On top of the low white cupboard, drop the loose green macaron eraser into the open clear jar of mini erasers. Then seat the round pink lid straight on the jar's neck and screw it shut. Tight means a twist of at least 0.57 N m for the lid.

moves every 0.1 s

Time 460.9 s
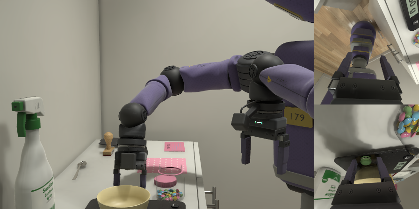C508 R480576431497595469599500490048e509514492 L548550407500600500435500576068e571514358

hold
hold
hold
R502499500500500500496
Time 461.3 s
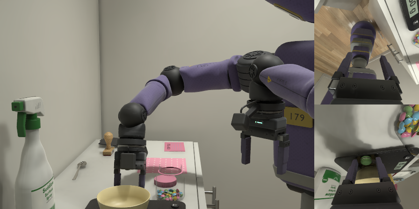C508 R480576431497595469599500490040e509514492 L548550407500600500435500576068e571514358

hold
R502499500500500501496
hold
R501499500500500500496
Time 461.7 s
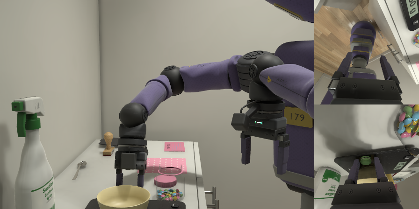C508 R480576431496595469599500490032e509514492 L548550407500600500435500576068e571514358

hold
R502499500500500500496
R502499500
R502499500500500500496
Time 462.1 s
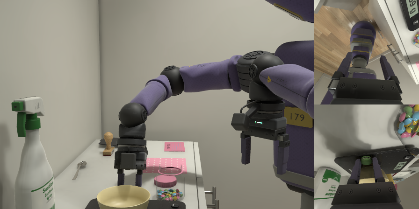C508 R480576431497595469599500490026e509514492 L548550407500600500435500576068e571514358

hold
R501499500500500500496
hold
R502499500500500500496
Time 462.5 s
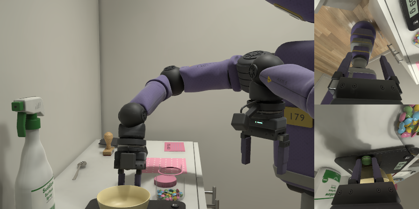C508 R480576431497595469599500490025e509514492 L548550407500600500435500576068e571514358

hold
R502499500500500500505
hold
R501499500
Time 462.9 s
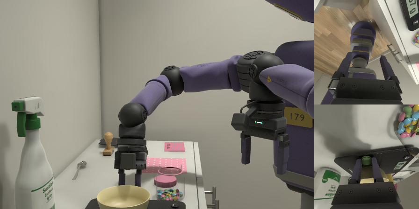C508 R480576431497595469599500490024e509514492 L548550407500600500435500576068e571514358

R501494502
R502485504
R504476507
R508470511
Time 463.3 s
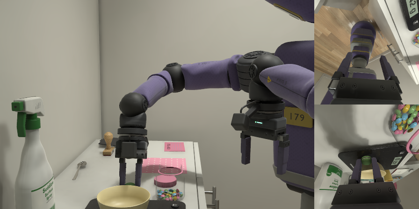C508 R481569433497595469599500490024e510511495 L548550407500600500435500576068e571514358

R516468513500499500500
R528469515500498500500
R537477517500493500500
R541490519500486500500
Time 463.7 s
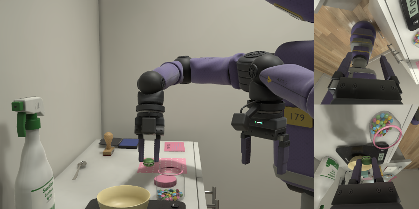C508 R493558441498595469600501497024e518506505 L548550407500600500435500576068e571514358

R538498517500483499500
R532501514500484499500
R521502509500489499500
R510501503
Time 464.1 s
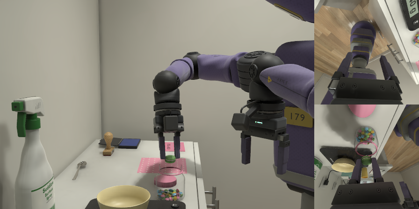C508 R505558446505595469599500517024e525504511 L548550407500600500435500576068e571514358

hold
R502499500501499500500
hold
hold
hold
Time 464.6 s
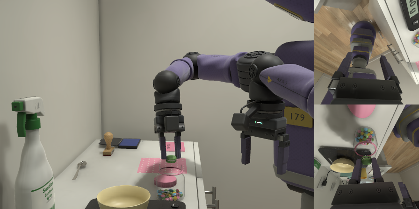C508 R505558446506595470598500518024e525504511 L548550407500600500435500576068e571514358

R501503501
R501506502
R501504501
R502501500500500501516
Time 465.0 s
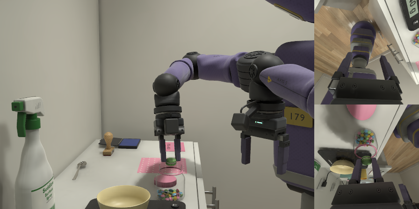C508 R505560446506595470598500518024e525504511 L548550407500600500435500576068e571514358

hold
hold
R501499500
hold
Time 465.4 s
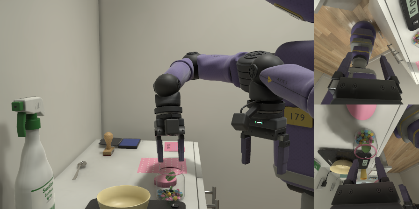C508 R505560446505595469598500518040e525504511 L548550407500600500435500576068e571514358

hold
hold
hold
hold
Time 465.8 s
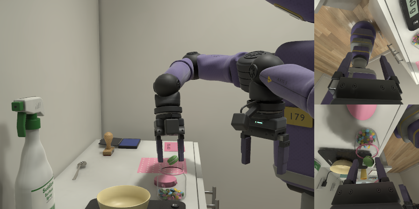C508 R505560446505595469598500518040e525504511 L548550407500600500435500576068e571514358

hold
hold
hold
hold
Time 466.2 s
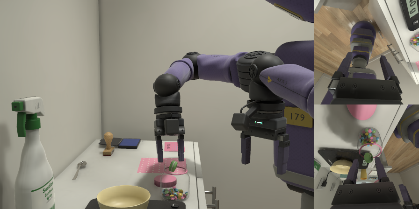C508 R505560446505595469598500518040e525504511 L548550407500600500435500576068e571514358

hold
hold
hold
hold
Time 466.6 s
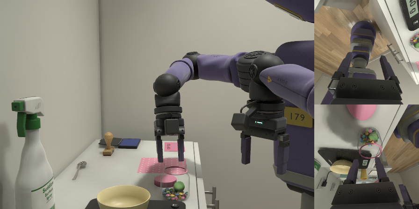C508 R505560446505595469598500518040e525504511 L548550407500600500435500576068e571514358

hold
hold
hold
hold
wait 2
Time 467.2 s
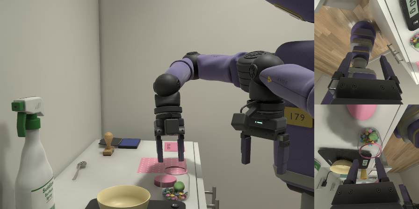C508 R505560446505595469598500518040e525504511 L548550407500600500435500576068e571514358

hold
hold
R501492502500499500500
R501486506501496501528
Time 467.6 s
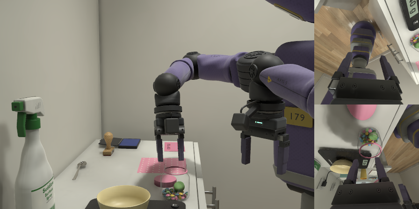C508 R505559447506595469598500518040e526503511 L548550407500600500435500576068e571514358

R499490519505487505500
R497497531508478507500e511499507
R497505531509475507500
R498514525509476506500
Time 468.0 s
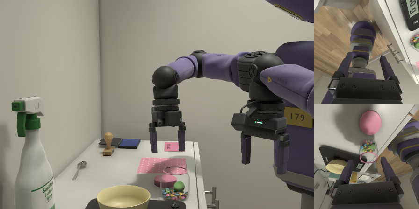C508 R503557458504598480589505545068e530502514 L548550407500600500435500576068e571514358

R498524523511473505500
R498530523512471505500
R499525519510476504500
R500517512506483503500
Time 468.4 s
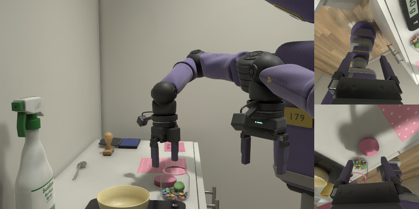C508 R502569467502600497564501577068e529502513 L548550407500600500435500576068e571514358

R501508506503491502500
hold
R501499500
hold
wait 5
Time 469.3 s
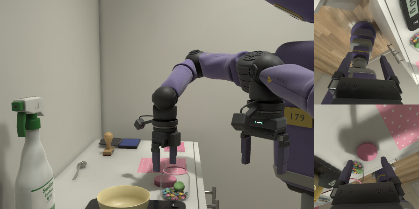C508 R502571469501600500558500582068e528502513 L548550407500600500435500576068e571514358

hold
hold
R502506501
R502514501
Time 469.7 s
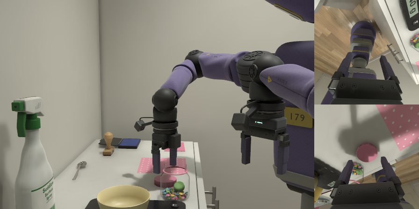C508 R502573469501600500558500582068e528502513 L548550407500600500435500576068e571514358

R502517500
R502516500
R502515501
R502512500
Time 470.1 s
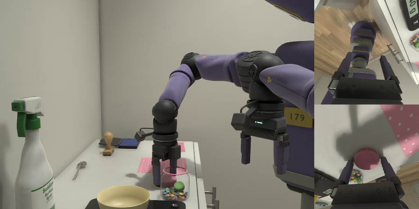C508 R502581469501600500558500582068e526504511 L548550407500600500435500576068e571514358

R502506500
hold
hold
hold
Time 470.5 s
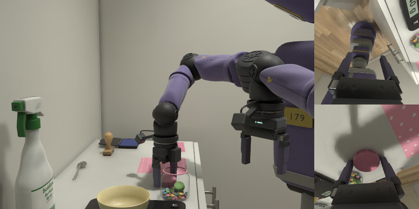C508 R502582469501600500558500582068e525504511 L548550407500600500435500576068e571514358

hold
hold
hold
R501499500500500500460
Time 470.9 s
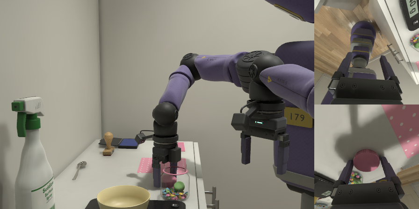C508 R502582469501600500558500582068e525504511 L548550407500600500435500576068e571514358

R501499500500500500460
R501500500500500500460
R502500500500500501460
R502500500500500501490
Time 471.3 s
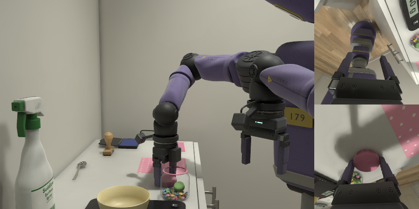C508 R502582469500600500558500582060e525504511 L548550407500600500435500576068e571514358

R501500500500500500490
R501500500500500500490
hold
hold
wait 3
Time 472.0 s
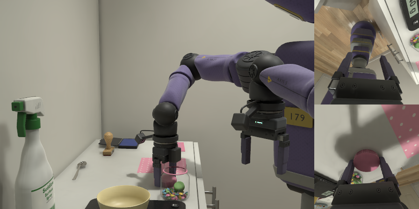C508 R502582469501600500558500582060e525504511 L548550407500600500435500576068e571514358

hold
hold
hold
R501489500500499500500 L497503505506494503500e504498496
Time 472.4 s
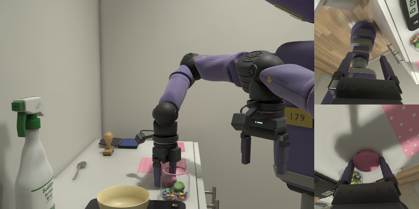C508 R502581469501600500557500582060e525504511 L548551408500600501434499575068e571514358

R501476499500496500500 L493507510512486505500e508502493
R502460498501483501500 L489510515518479508500
R502447497502469502500e512496508 L484512519524474510500e517533494
R503440496502460502500e510499506 L482512520527472510500e521539497
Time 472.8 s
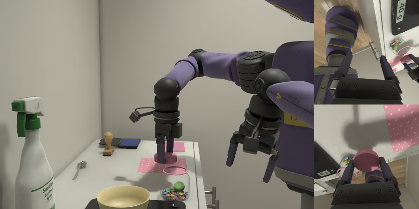C508 R502562468498600501528499596060e530501514 L541556415483594528415471545068e577521355

R503440494503456501500 L481513520528472509500
R506451485503455501500 L481513521529473508500
R509466475503457501500 L481512521531474506500
R510483470503464500500 L482511520533476504500
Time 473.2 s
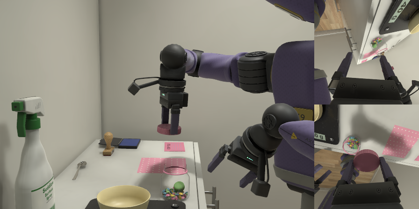C508 R504543460495600504464495593060e527502512 L532562424458572555411455491068e587539357

R510499469503468500500 L482511519535478503500
R510517471503465500500 L482511519536480502500
R509530475503462500500 L483510518537482501500
R507531484503468501500 L484510518538485500500
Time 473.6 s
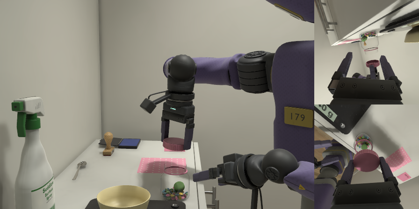C508 R508552448492600506422490562060e516506502 L524566433439536570421472445068e599554367

R504525493502478501500 L485509517537487500500e503512517
R502514498500489500500 L488506512529489500500e494503507
L491505506519491499500e494502507
L495504502512494499500e501507513
